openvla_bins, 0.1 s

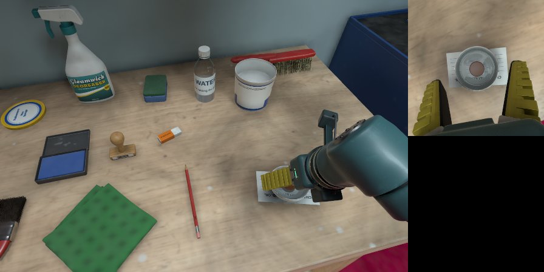R 182 89 513, -3 30 95, 100 -8 5, 92. Camera 507, -2 -66 -76

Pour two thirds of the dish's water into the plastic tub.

128 128 128 128 128 128 255
